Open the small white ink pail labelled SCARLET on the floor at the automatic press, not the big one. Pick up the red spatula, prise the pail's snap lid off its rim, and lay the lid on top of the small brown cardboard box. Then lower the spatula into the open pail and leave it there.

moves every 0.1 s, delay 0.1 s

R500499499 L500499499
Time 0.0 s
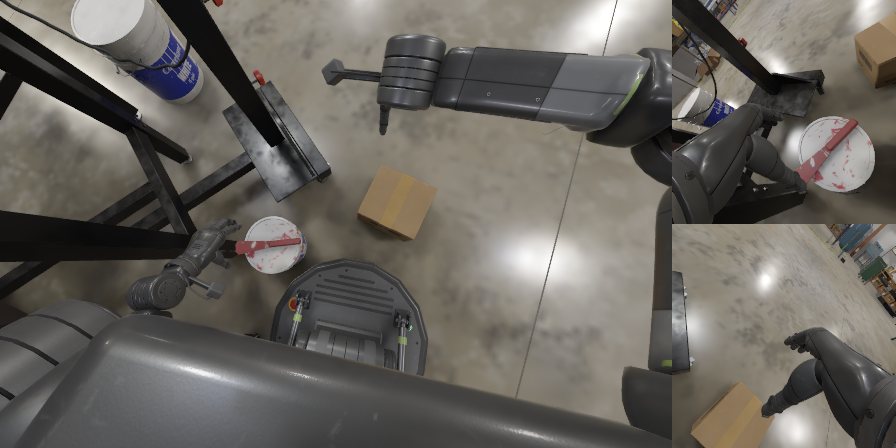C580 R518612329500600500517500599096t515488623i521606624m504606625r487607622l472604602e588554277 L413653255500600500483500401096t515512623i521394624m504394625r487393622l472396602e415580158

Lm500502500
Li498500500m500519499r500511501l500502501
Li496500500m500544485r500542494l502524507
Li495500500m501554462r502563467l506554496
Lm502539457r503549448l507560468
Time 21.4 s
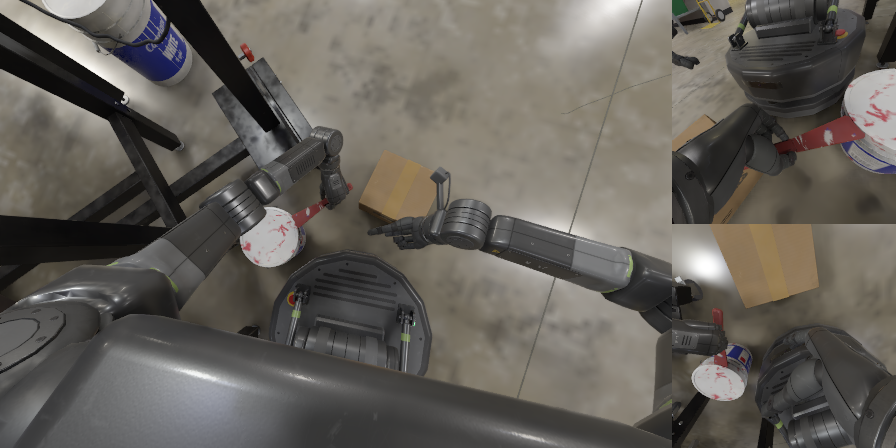C582 R514650258412545487545589506096t515488623i523606624m506606625r490540567l479539560e613586228 L472689286467593482452500588010t516471624i515438625m507455562r490457556l478458551e437607267

L498492499
L498492499t501485495i502515495
L498492498t501482495i503518494
L498491498t502479493i504521492
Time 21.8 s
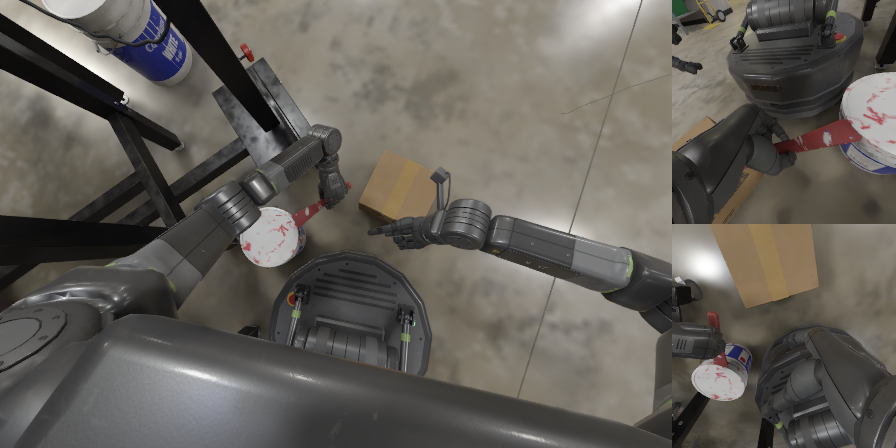C582 R514650258412545487545589506096t515488623i523606624m506606625r490540567l479539560e613586228 L471686285467593482452500587010t516471624i515438625m507455562r490457556l478458551e434607267

L498491498t502477492i504523491
Lt503474491i504525490
Lt503479493i504521492
hold
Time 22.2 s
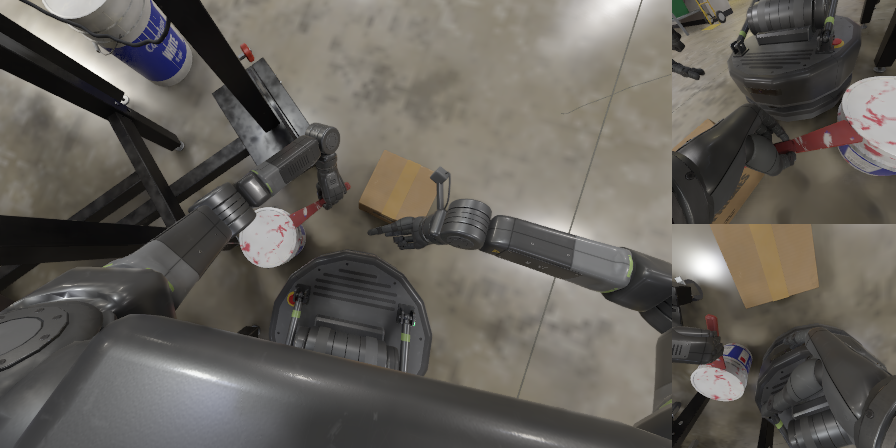C582 R514650258412545487545589506096t515488623i523606624m506606625r490540567l479539560e613586228 L470684285467593482452500587009t516471624i519438626m507455562r490457556l478458551e431607266

Lt507483495i494518493
Lt507487496i497514495
L498498501500499500500t506486496i499513495
L489493509501497499500t503485496i500513496
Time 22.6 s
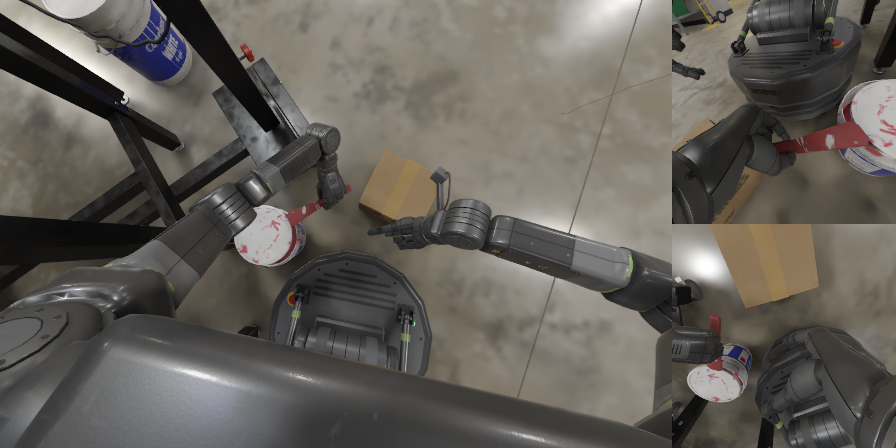C582 R514650258412545487545589506096t515488623i523606624m506606625r490540567l479539560e613586228 L470684285467593482452500587010t518472624i516438625m507455562r490457556l478458551e431607266

R497500500 L477488518502494499500t501485496
R483503500500500502500 L466484525502491498500
R466508500499500504500 L460484527502489497500
R453511499499500506500 L456485527503488497500t499487496
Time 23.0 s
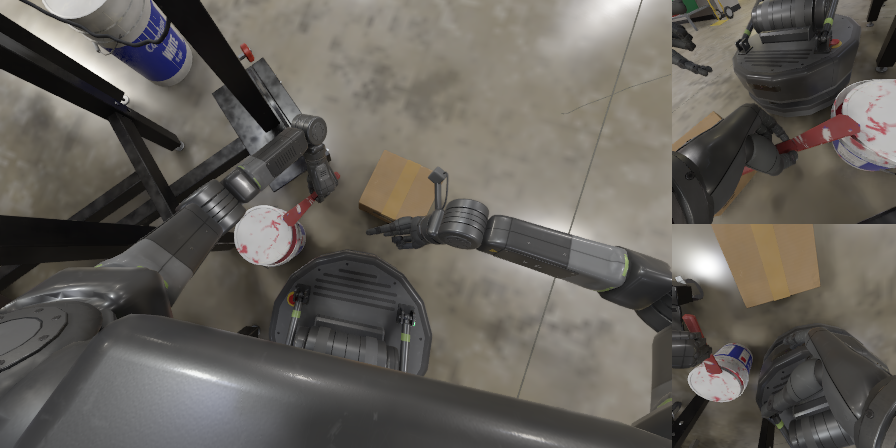C582 R512650258411544487544590506096t515488623i523606624m506606625r490540567l479539560e611588229 L462680291470593481445499583010t519471624i515437626m507455562r490457556l478458551e425605267

R448512499499500506500 L454487524503488497500
R447512500500500506500 L453489521503488497500
R446512500499500507500 L451491519503488498500
R447513500499501507500e459521510 L451493517503487498500
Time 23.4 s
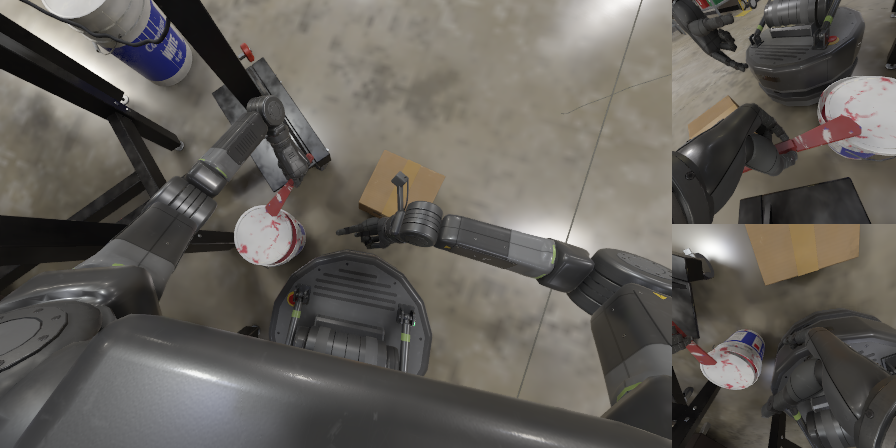C582 R491655258408536486536593505096t515488623i523606624m506606625r490540567l479539560e597600233 L444675302478596480431499572010t518471624i515437626m507455562r490457556l478458551e412601267

R447513500499501507500 L450493517503487497500
R447513500500500506500 L452494516503488497500
R447512500499500506500 L455493515503489498500
R447512500499500506500 L464495511503491498500t500485496i503516495
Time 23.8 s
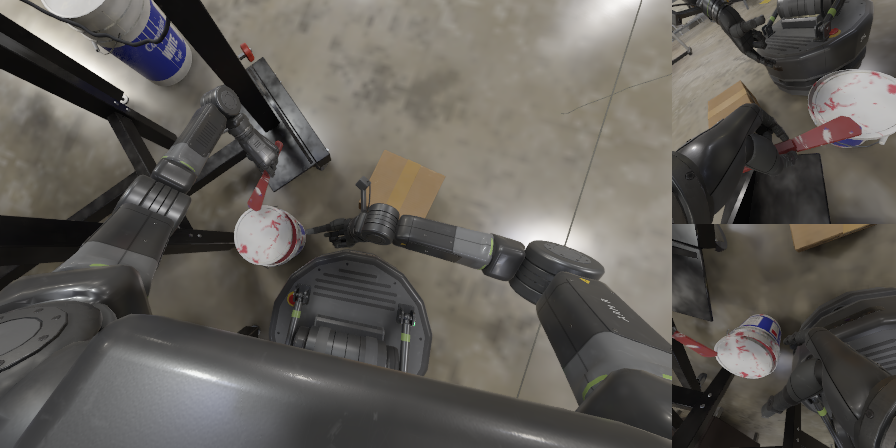C582 R465661258404526486525597504096t515488623i523606624m506606625r490540567l479539560e574609237 L422672310486597481418500557010t518471624i515437626m507455562r490457556l478458551e402595268

R448513500499500506500 L473495508502493499500t499487496i502515495
R451513499500500505500 L486497504
R454514498500501504500
R459514496500501503500
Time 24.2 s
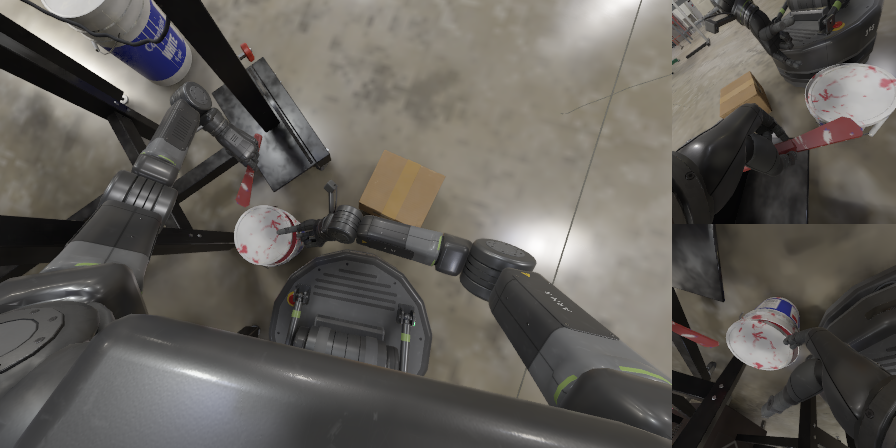C583 R444667259403517486517598503096t515488623i523606624m506606625r490540567l479539560e555613237 L412671313490598482413500550010t517471624i515438626m507455562r490457556l478458551e400592269

R462515495 L501498499
R466514495
R468514495
R474512496
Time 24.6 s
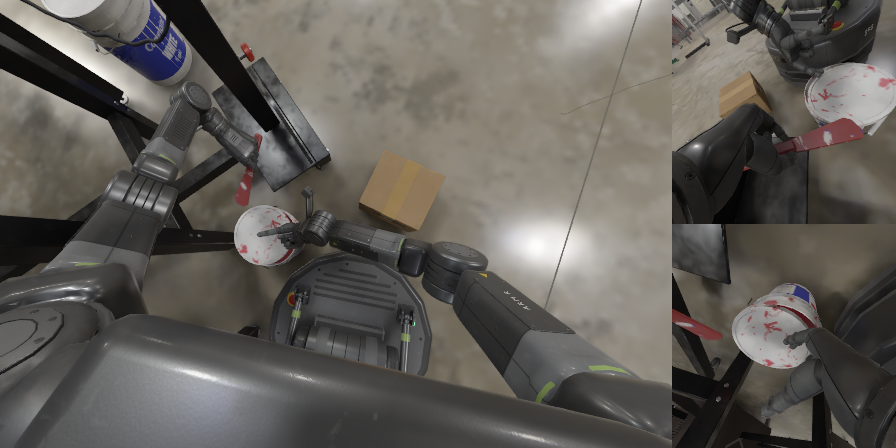C583 R430673257402515486515599502096t515488623i523606624m506606625r490540567l479539560e541613236 L413671313489598482413500550010t516472624i515438626m507455562r490457556l478458551e400593269

R480509496
R489504498
R496501499
hold
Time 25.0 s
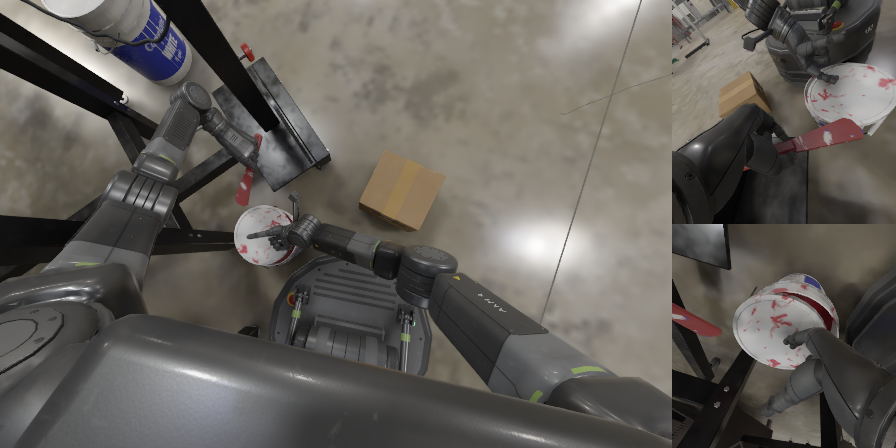C583 R421677256402515486515599502096t515488623i523606624m506606625r490540567l479539560e530610235 L413671313489598482413500550010t516472624i515438626m507455562r490457556l478458551e400593269

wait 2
R501498500
hold
L501498500
hold
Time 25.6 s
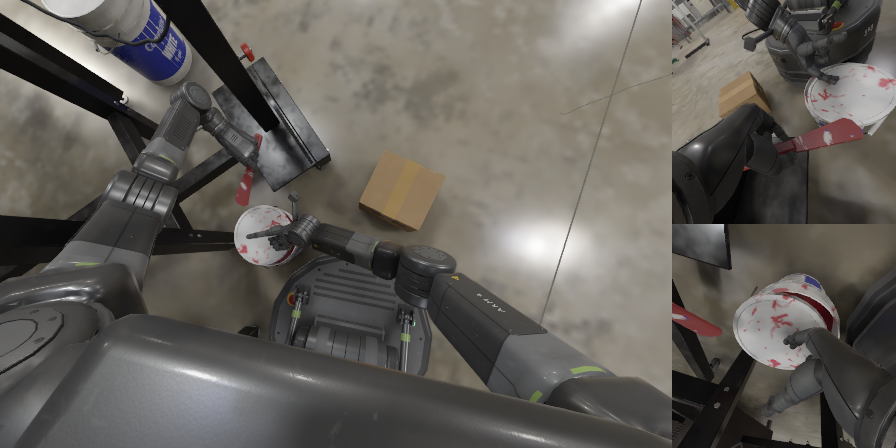C583 R421677256402516486515599502096t515488623i523606624m506606625r490540567l479539560e530610235 L413671313489598482413500550010t516472624i515438626m507455562r490457556l478458551e400593269

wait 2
R500499499
R500501499
R500502499
R500502500
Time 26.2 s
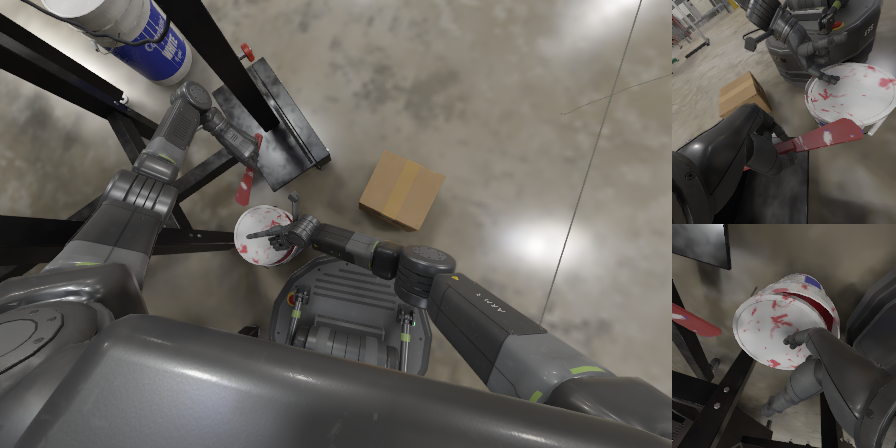C583 R421678256402516486516599502096t515488623i523606624m506606625r490540567l479539560e529610235 L413671313489598482413500550010t516472624i515438626m507455562r490457556l478458551e401593269

R500502500
R500502500
R501502499
R500498499
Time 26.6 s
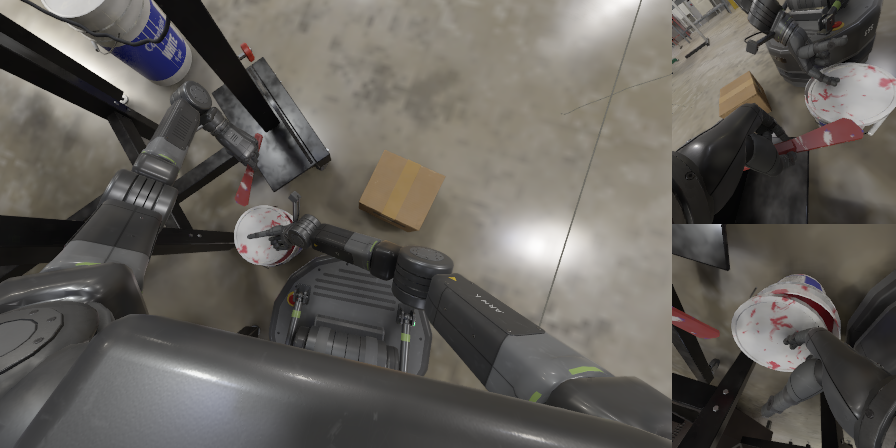C583 R421679256402516486515599502096t515488623i523606624m506605626r490540567l479539560e528610235 L413671313489598482413500550010t516472624i515438626m507455562r490457556l478458551e401592269

hold
Rm500503499
R501499500m500501500
hold
hold
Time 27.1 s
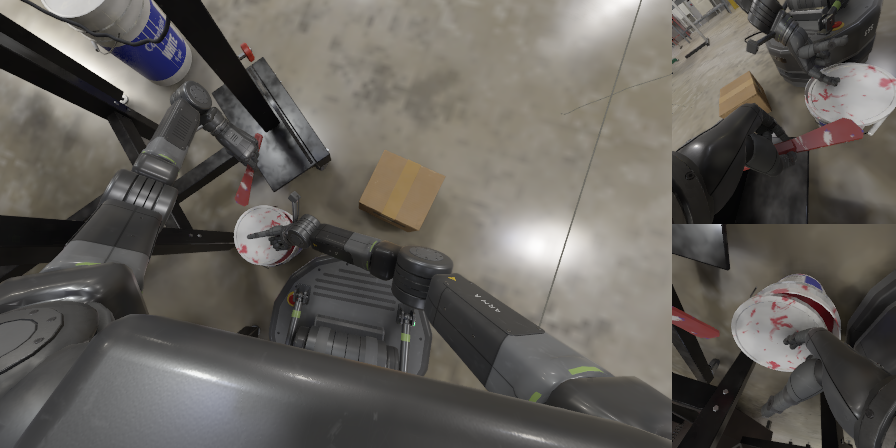C583 R421679256402516486516599502096t515488623i523606624m506606625r490540567l479539560e528610235 L413671313489598482413500550010t516472624i515438626m507455562r490457556l478458551e401593269

R504499499
R507499499
R511499499m500502499
R513499500
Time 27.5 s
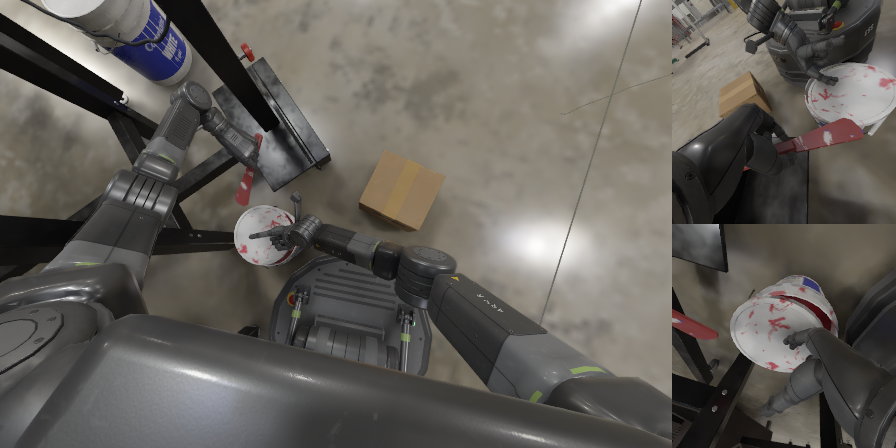C583 R423679256402516486516599502096t515488623i523606624m506605626r490540567l479539560e531611235 L413671313489598482413500550010t516472624i515438626m507455562r490457556l478458551e401593269

R516499500
R518499499
R518499499
R517499499m500502500 Lt499486496
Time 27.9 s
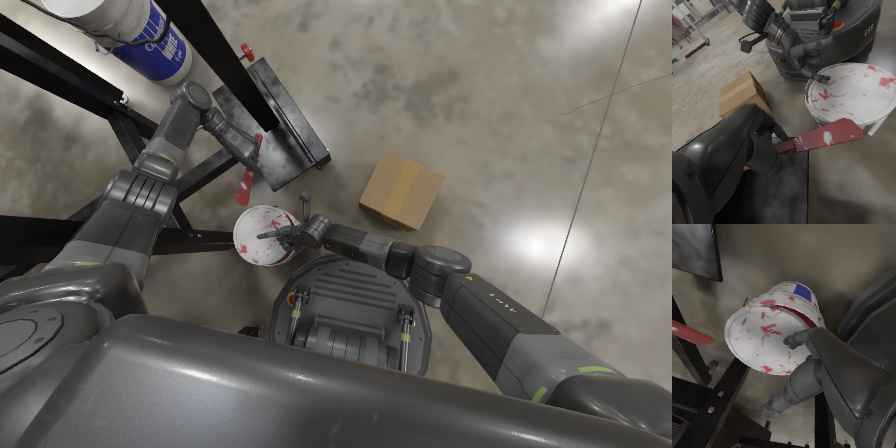C583 R429679256402516486516599502096t515488623i523606624m506606625r490540567l479539560e537612235 L413671313489598482413500550010t516472624i515438626m507455562r490457556l478458551e401593269

R517499499m500502500
R516499499
R513498500
R509498500
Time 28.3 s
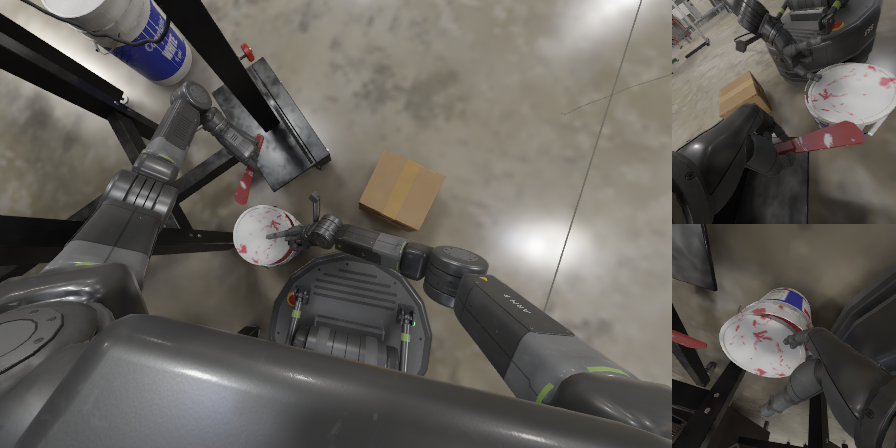C583 R436679256402516486516599502096t515488623i523606624m506607625r490540567l479539560e546614234 L413671313489598482413500550010t515471624i515438626m507455562r490457556l478458551e401593269

R505497499
R502495499m500499500 Lt502486497
hold
R500497500
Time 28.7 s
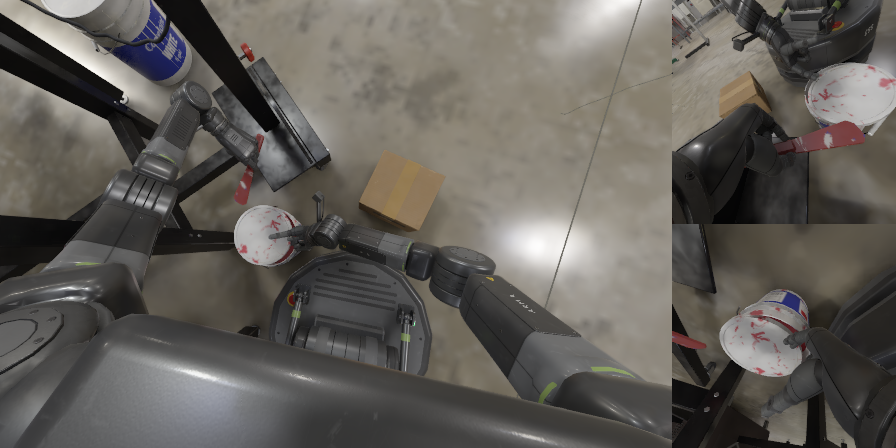C583 R438678255402516486516599502096t515488623i523606624m506607625r490540567l479539560e547614234 L413671313489598482413500550010t515472624i515438626m507455562r490457556l478458551e401593269

Rm500499500
hold
R499499500499500500500
R495498501496504500500
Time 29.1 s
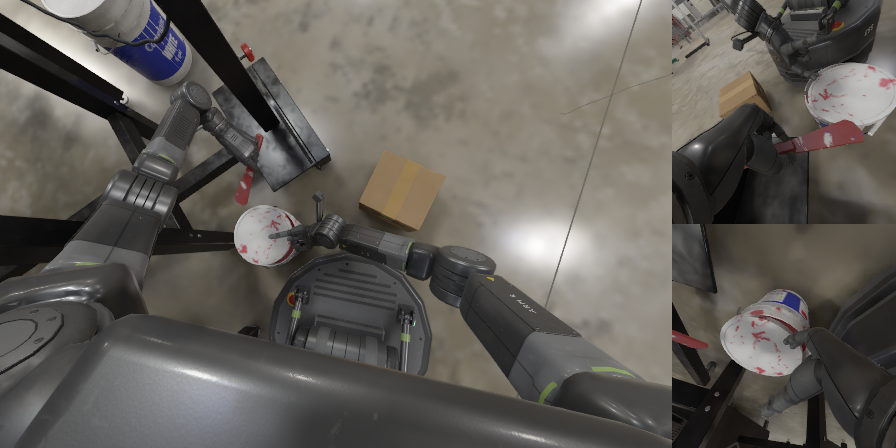C583 R438678256402516486516599502096t515488623i523606624m506606625r490540567l479539560e547614235 L413671313489598482413500550010t515472625i515438626m507455562r490457556l478458551e401593269

R489496502492508500500
R484496502489511499500
R482496504488513499500
R482498504488514499500
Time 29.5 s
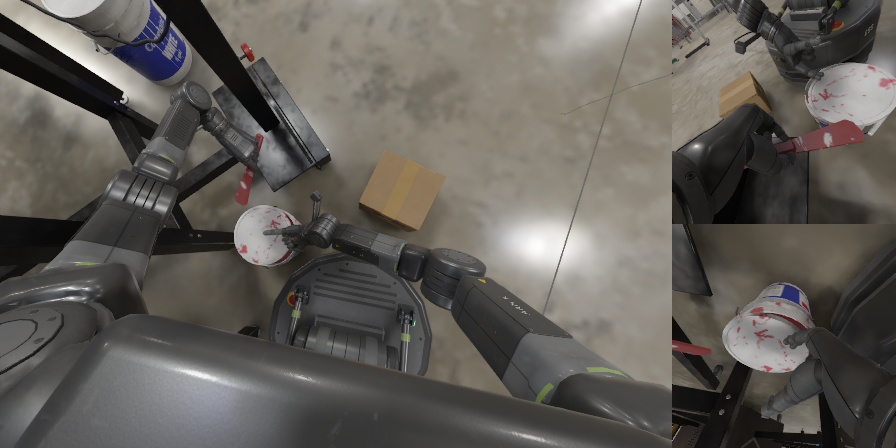C583 R433677257401515496516598488096t515488623i523606624m506606625r490540567l479539560e543614233 L413671313489598482413500550010t515472625i515438626m507455562r490457556l478458551e401593269

R482500504487513499500e477496499
R482501505488513499500e477494505
R483501505489512499500e478493504
R487502503490510499500e481494502
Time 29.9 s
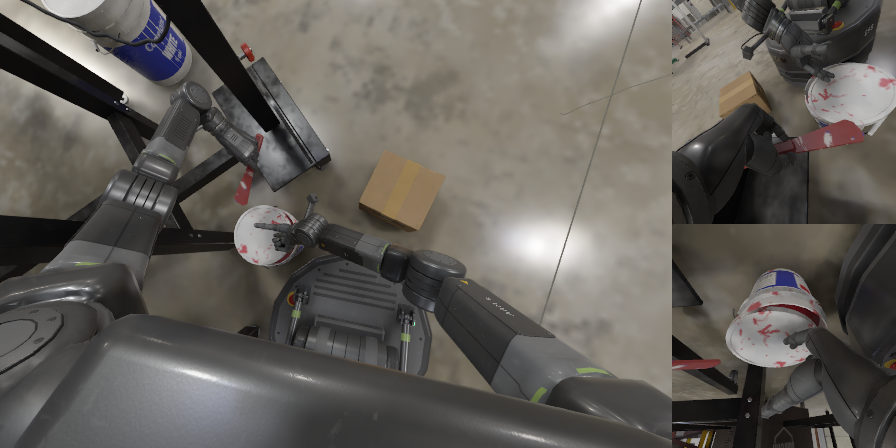C583 R425678260402517512513594468096t515488623i523606624m506606625r490540567l479539560e534613233 L413671313489598482413500550010t515472625i515438626m507455562r490457556l478458551e401593269

R490501502493507500500e485495502
R495500501497504500500
hold
Lt503486496
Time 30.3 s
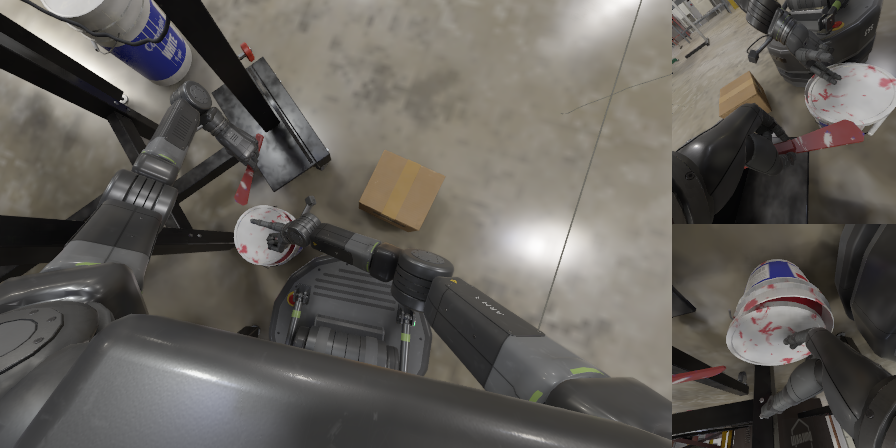C583 R422679261404519519510591459096t515488623i523606624m506606625r490540567l479539560e528611233 L413671313489598482413500550010t515472625i515438626m507455562r490457556l478458551e401593269

R500498499500500500500
hold
hold
R501500500
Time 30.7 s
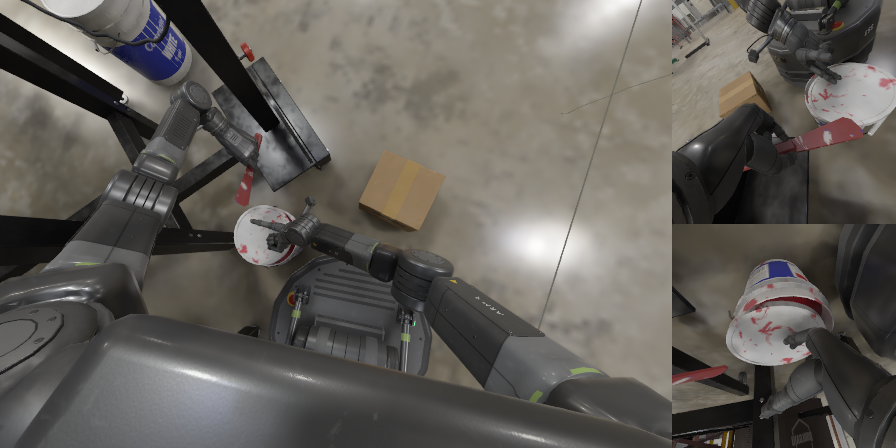C583 R422679261404519519510591459096t515488623i523606624m506606625r490540567l479539560e528611233 L413671313489598482413500550010t517471625i515438626m507455562r490457556l478458551e401593269

R501501500
R500501500
R500500499
R501501500
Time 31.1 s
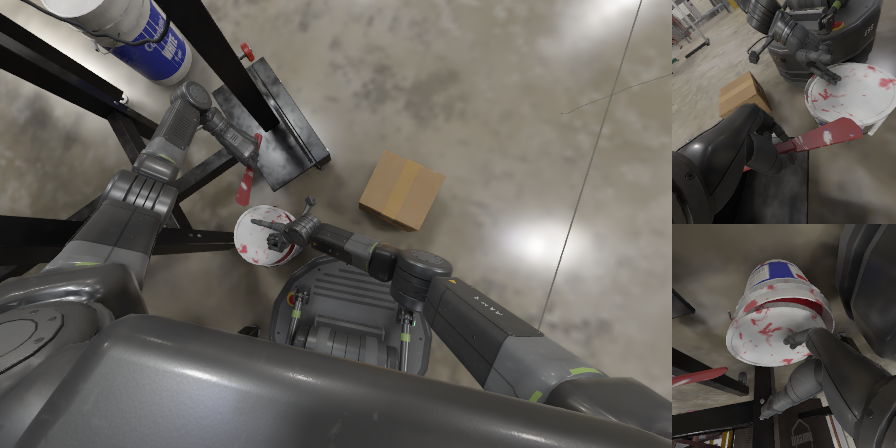C583 R421679261404519519510591459096t515488623i523606624m506606625r490540567l479539560e528611233 L413671313489598482413500550010t517471625i515438626m507455562r490457556l478458551e401593269

R501502500
R500501500
R500501499e497497504
R501501499i501501500e498497506
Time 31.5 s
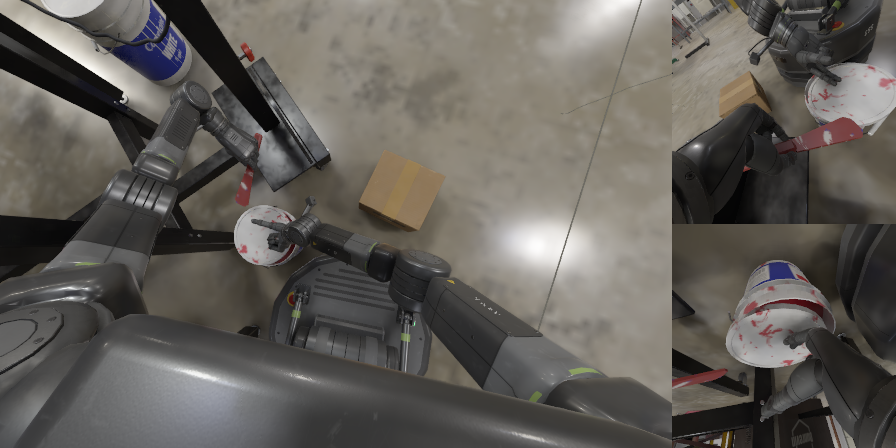C583 R421680261404519519510591459096t515488623i523604625m506606625r490540567l479539560e527610233 L413671313489598482413500550010t517471625i515438626m507455562r490457556l478458551e401593269

R500498500i501502499e499500500
R500498499i501503499e499501497
Ri501503499 Lt500486496
hold
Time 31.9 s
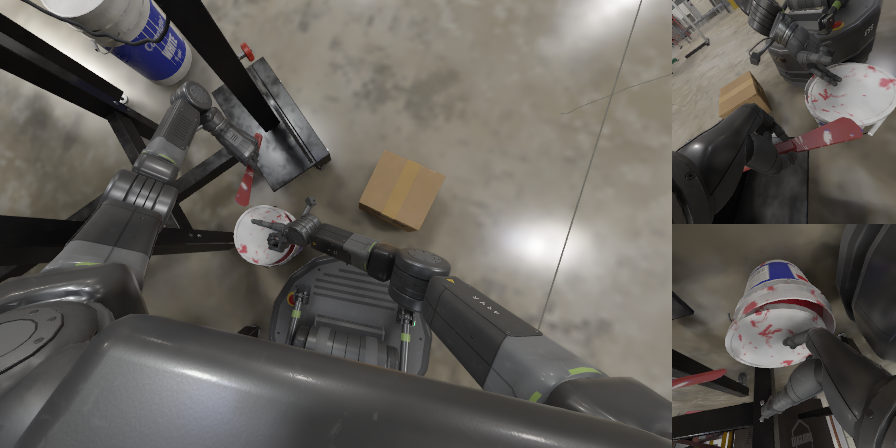C583 R421680261404519519510591459096t515488623i524604625m506606625r490540567l479539560e527610234 L413671313489598482413500550010t517471625i515438626m507455562r490457556l478458551e401592269

hold
R501499500i500504499
hold
R502499500
R503500499i501505498
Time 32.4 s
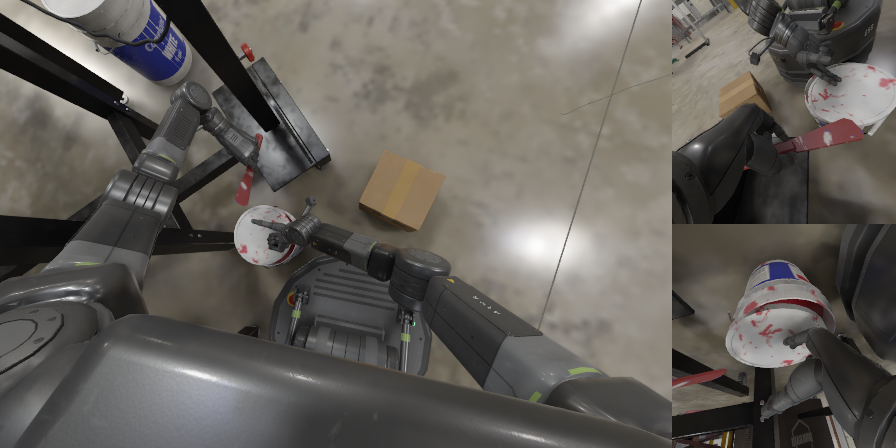C583 R422680261404519519510591459096t515488623i523604625m506606625r490540567l479539560e527610234 L413671313489598482413500550010t516471625i515438626m507455562r490457556l478458551e401593269

R505500499
R509500499
R513499499i502507497
R517499500
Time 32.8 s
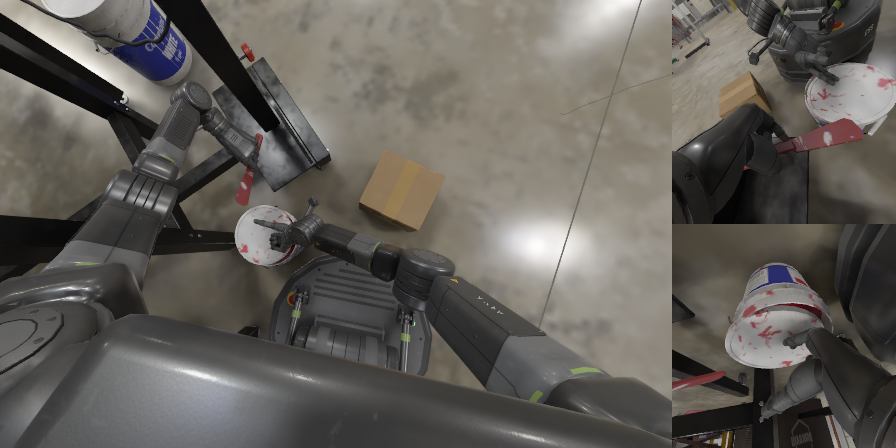C583 R424681261404519519510591459096t515488623i523603625m506606625r490540567l479539560e529611234 L413671313489598482413500550010t516471625i515438626m507455562r490457556l478458551e401593269

R519500500i502508497
R521500499
R520500499i502509496
R520500499
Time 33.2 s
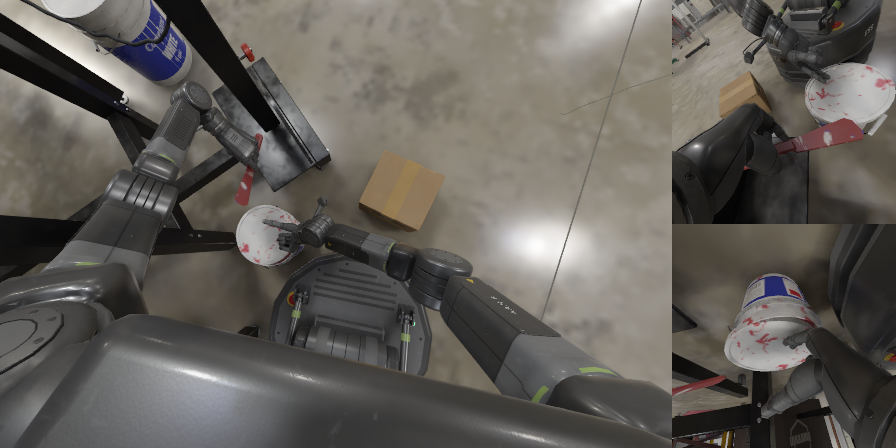C583 R431681261404519519510591459096t515488623i524604625m506606625r490540567l479539560e537613233 L413671313489598482413500550010t516471625i515438626m507455562r490457556l478458551e401593269

R517500499i502509496
R514498500i501507497
R509498500
hold
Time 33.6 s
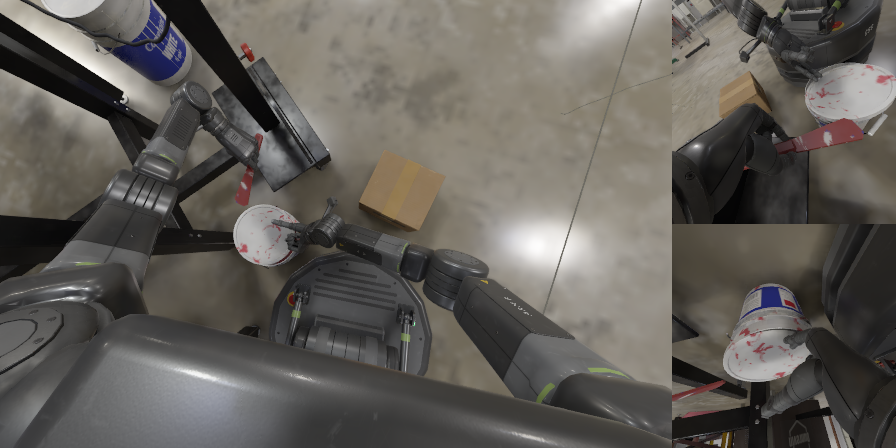C583 R438681261404519519510591459096t515488623i525608623m506606625r490540567l479539560e545614233 L413671313489598482413500550010t516471625i515438626m507455562r490457556l478458551e401593269

hold
R500498499i500503499
R500495499
R499491500i500502499
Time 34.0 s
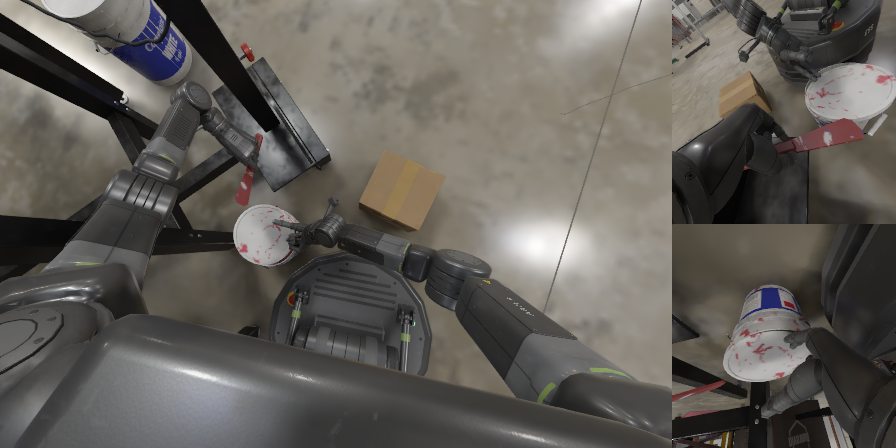C583 R438681261404519519510591459096t515488623i525610623m506606625r490540567l479539560e546614233 L413671313489598482413500550010t516471625i515438626m507455562r490457556l478458551e401593269

R489491501499503501500i499500500
R479494501498507502500i499499500
R471496501498509504500i499496501
R470498502498510504500i500496501
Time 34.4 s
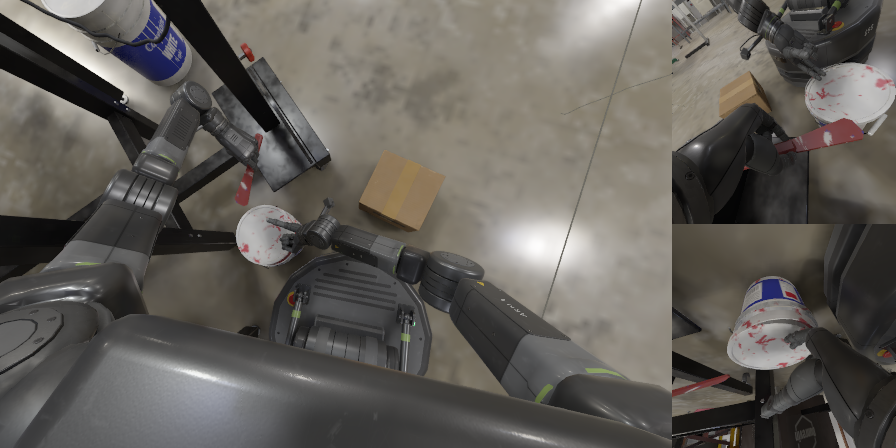C583 R431678261405517526504590457096t515488623i524608623m506606625r490540567l479539560e540614231 L413671313489598482413500550010t516471625i515438626m507455562r490457556l478458551e401593269

R470499502498510503500i500498501
R475499501498508503500e472494497
R485499500499505502500e483495501
hold
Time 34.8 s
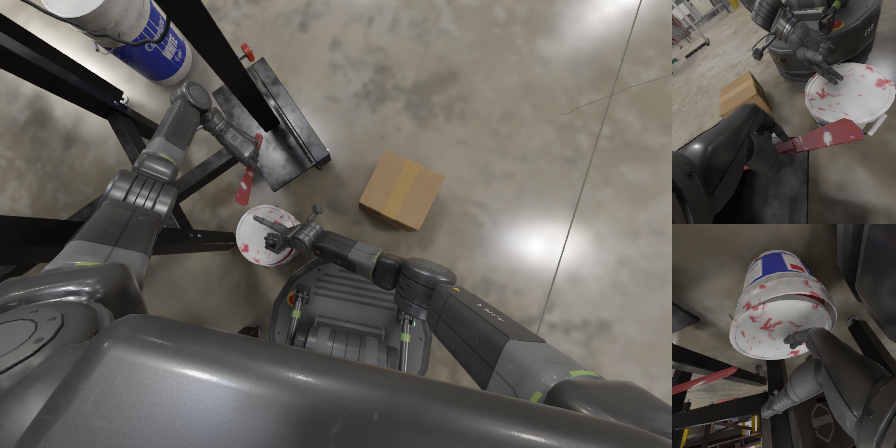C583 R421678263408514536496589454096t515488623i524606624m506606625r490540567l479539560e530613229 L413671313489598482413500550010t516471625i515438626m507455562r490457556l478458551e401593269

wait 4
R501498500
hold
hold
hold
R500499499
R500500499
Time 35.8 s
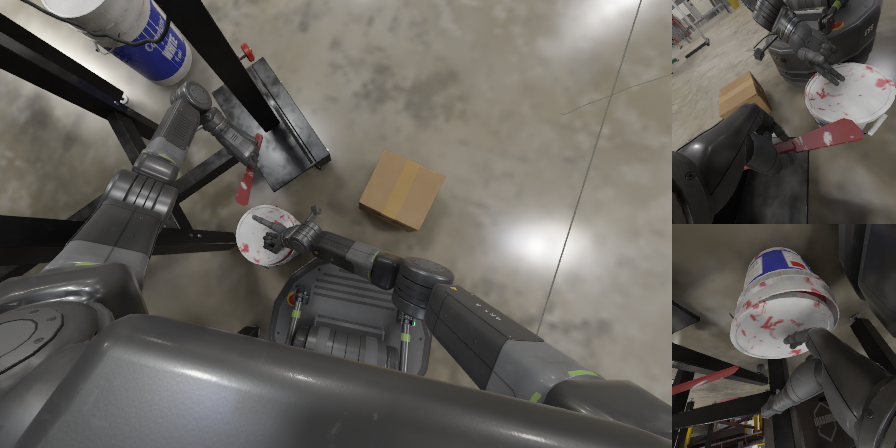C583 R421678263408514537495589454096t515488623i524606624m506606625r490540567l479539560e529612229 L413671313489598482413500550010t516471625i515438626m507455562r490457556l478458551e401593269

R500501499
R501502500
R501502500
R500501499
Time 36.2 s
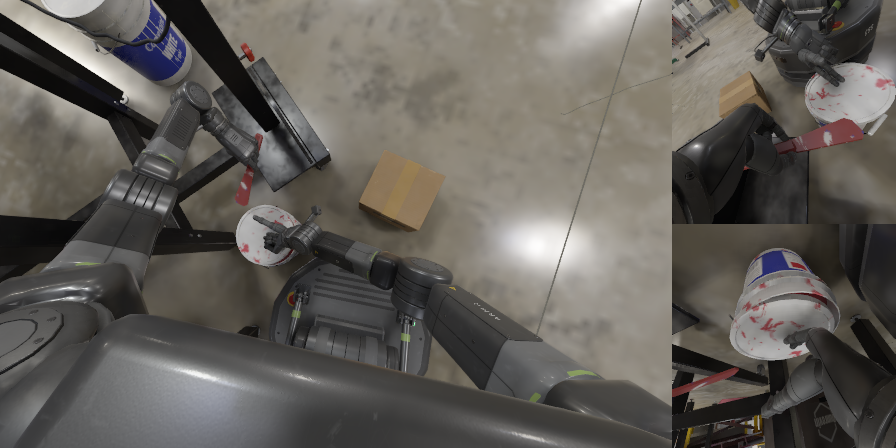C583 R421679263408514537495589454096t515488623i524606624m506606625r490540567l479539560e528612229 L413671313489598482413500550010t516471625i515438626m507455562r490457556l478458551e401593269

R500501499
R500501499
R500501500
R500501500
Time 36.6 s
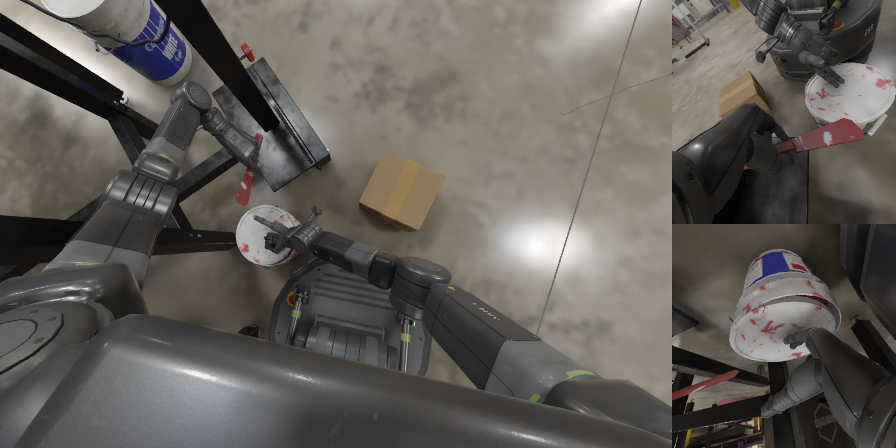C583 R421680263408514537495589454096t515488623i523606624m506606625r490540567l479539560e527612230 L413671313489598482413500550010t516471625i515438626m507455562r490457556l478458551e401593269

R501501499e499498505
hold
R501500500
Ri501503499
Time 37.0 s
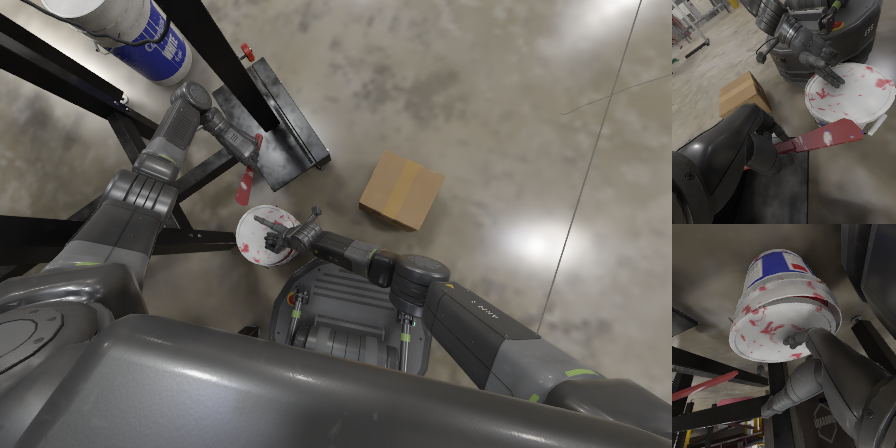C583 R421681263408514537495589454096t515488623i523603625m506606625r490540567l479539560e527611231 L413671313489598482413500550010t516471625i515438626m507455562r490457556l478458551e401593269

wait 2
Ri502504498
Ri502505498
hold
Ri502502500
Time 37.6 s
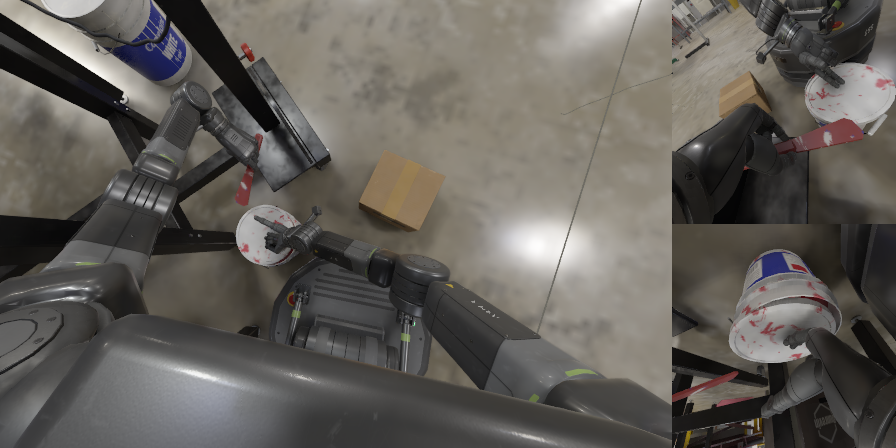C583 R421681263408514536495589454096t515488623i523604624m506606625r490540567l479539560e527611231 L413671313489598482413500550010t516471625i515438626m507455562r490457556l478458551e401593269

Ri502501500
hold
R502500500i502502499
R504500500i502502499
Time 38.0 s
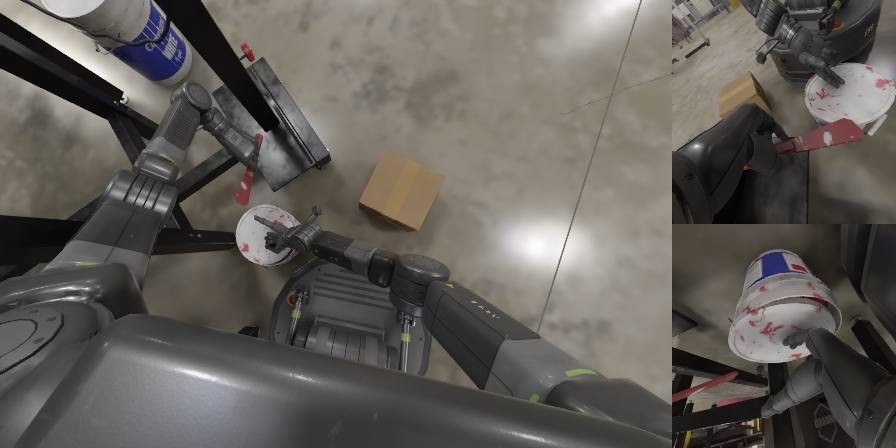C583 R421681263408514537495589454096t515488623i524603625m506606625r490540567l479539560e527611231 L413671313489598482413500550010t516471625i515438626m507455562r490457556l478458551e401593269

R506500499i502500500
R509499499i501499501
R511499499i500498501
R511499499i500501499
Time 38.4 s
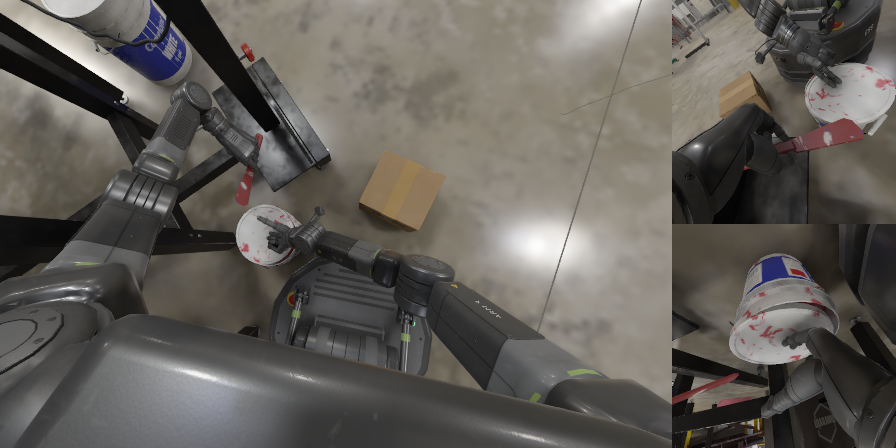C583 R424681263408514537495589454096t515488623i524600626m506606625r490540567l479539560e530612231 L413671313489598482413500550010t516471625i515438626m507455562r490457556l478458551e401593269

R509499499500500500500i500502499
R507499499i500505499m500502500
Ri499503500m501502500
Ri499505499
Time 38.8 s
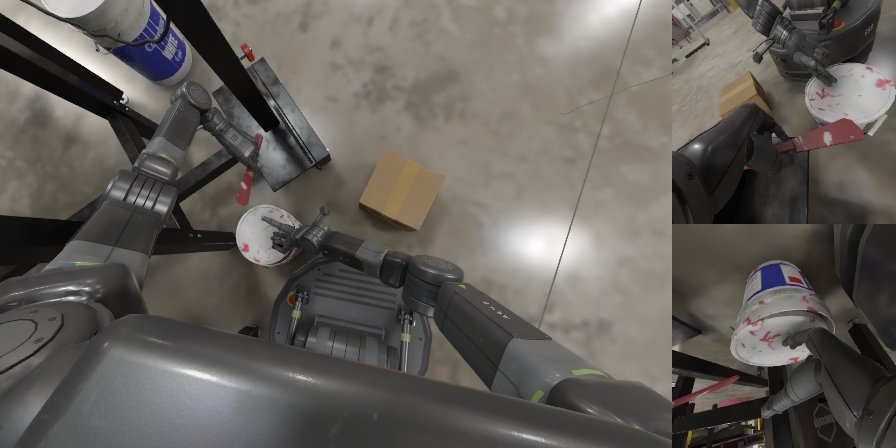C583 R427681263408514537495589454096t515488623i524601626m506606625r490540567l479539560e534613230 L413671313489598482413500550010t516471625i515438626m507455562r490457556l478458551e401593269

Ri500506498
Ri500507497
R501495499t500505502i500498500m500494500 L495501493500502500500
R501489499501499499500t500511501i500491500m500489500 L484505482500505500500
R504486499503496498500t500511501i501488501m500488500 L475509472500507500500
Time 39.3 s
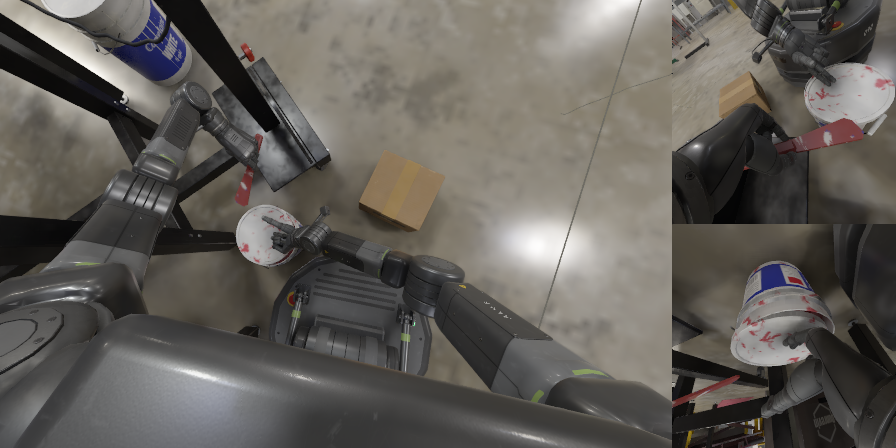C583 R427681263408514537495589454096t515489623i523603625m507605625r490540567l479539560e535614230 L412672313489598482414500551010t516471625i515438626m507455562r490457556l478458551e400593269

R510490500506491495500t500507500i501496500m500490500 L472511468500508500500
R515496500508487493500t500504500i500497500m500495500 L477514472500507500500
R516498499509486492500t500504500i500499500m500499500r500500499 L486518480500505500500
R516498499509485491500t500512501i499493500m500496500r500500497l500501498 L497517487500503500500
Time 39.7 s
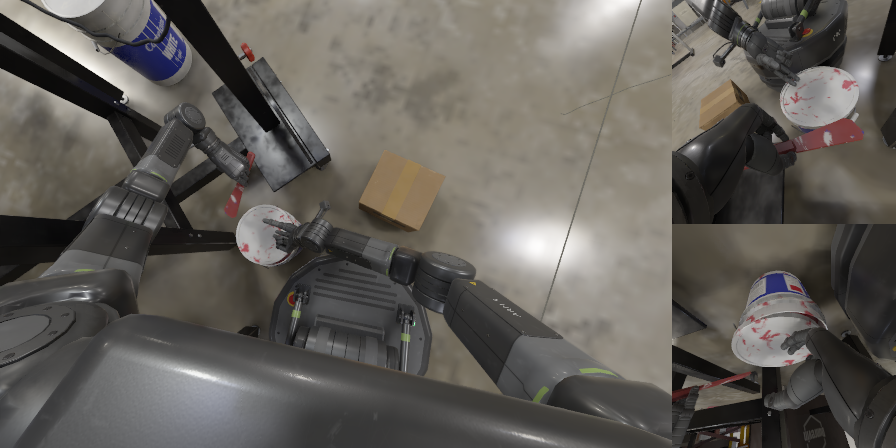C583 R431678262405519525509592462075t515501624i524592626m506591625r490540567l479539560e541613234 L401678300487598483420500560010t516471625i515438626m507455562r490457556l478458551e395594261

R516498499510485491500t500502500i500501500m500499500r500500499l500500499 L505513492
R516498499510484492500t500508500i500497500m500495500r500500499l500500499 L509507494
R516499499509484492500t500496500i500502500m500501500r500500501l500500501 L510502494
R515497500509485491500t500496500r500500501e506496509 L510499494
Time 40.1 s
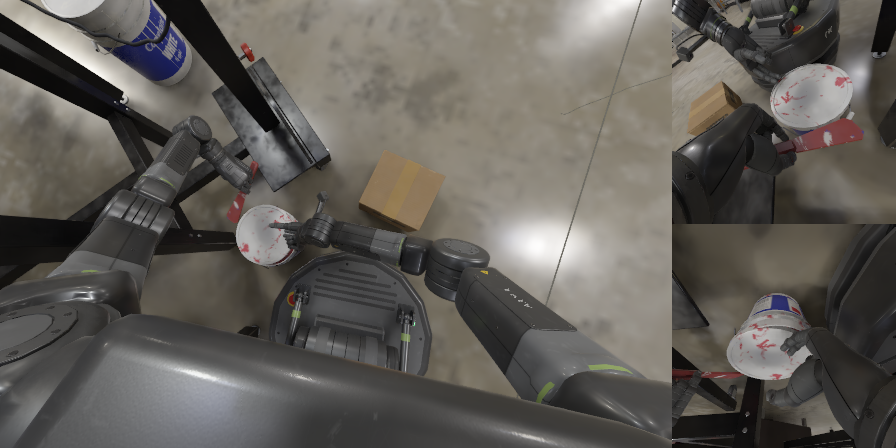C583 R437678261404528509525594477067t515507625i524590626m506589625r490540565l479539559e545612239 L402683297487598483421500562010t516471625i515438626m507455562r490457556l478458551e396596260

R515498499510485491500e506497506 L509498494
R515500498509486491500e504498505 L509498494
R514503499509486491500e502499503 L509498494
R510511499507489492500e495501498 L510498494
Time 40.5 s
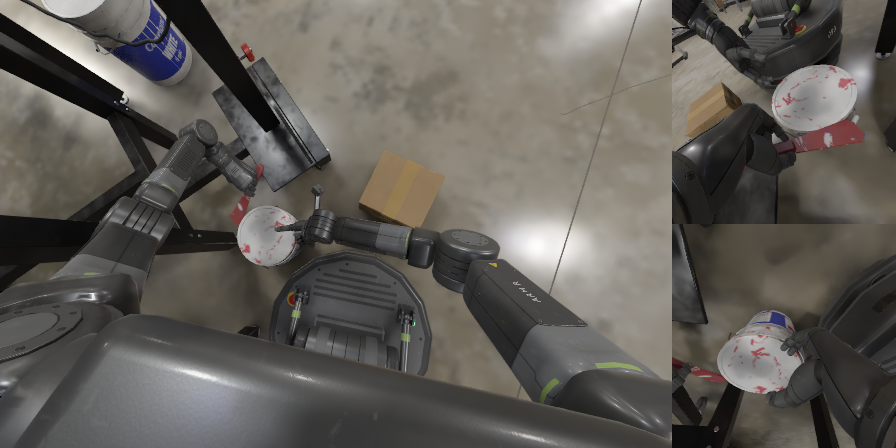C583 R444678260409540494540592497071t515504625i523590626m506590625r490540566l479539559e548610242 L406683295487598483421500562010t515471625i515438626m507455562r490457556l478458551e395596257

R505523499504494493500 L510498495
R501530500502499494500 L508498496
R499533500501500495500
R499532499501500495500
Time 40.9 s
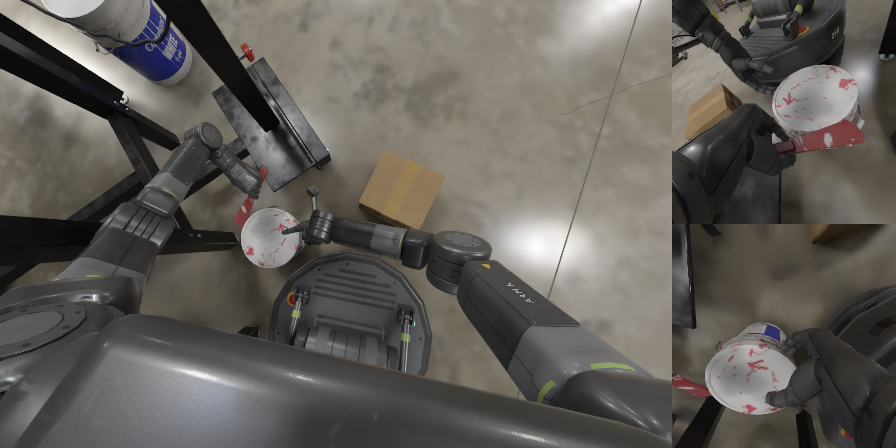C583 R447687260414550487549587507071t515504625i523590626m506590625r490540566l479539559e543611241 L409683293487598483421500562010t515471624i515438626m507455562r490457556l478458551e394597254

R500529500501500495500 Lt503486496i502514496
R500521500501501496500
R500510500
hold
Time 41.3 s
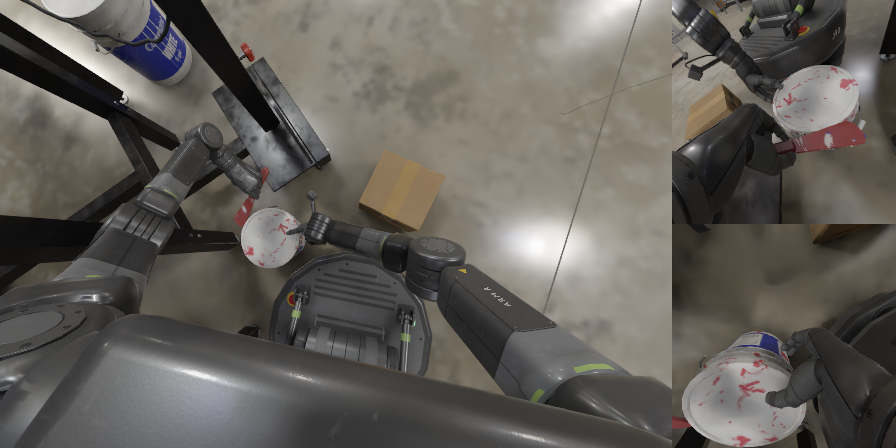C583 R447700260418555488555583508071t515504625i523590626m506590625r490540566l479539559e533610239 L410683293487598483421500562010t515471624i515438626m507455562r490457556l478458551e394597254

hold
hold
R500499499
R498499499
R497499499
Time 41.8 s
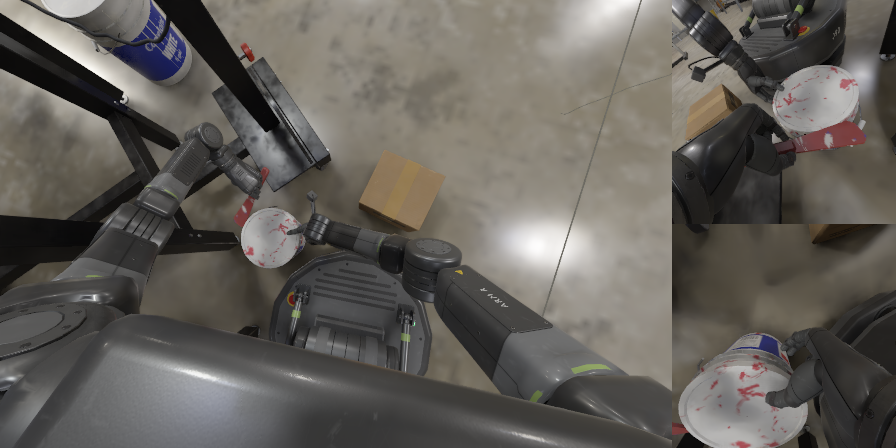C583 R446701260418556489555583508071t515504625i523590626m506590625r490540566l479539559e532610238 L410683293487598483421500562010t515471624i515438626m507455562r490457556l478458551e394597254

R496499498
R497500498
R497500499
R498501499
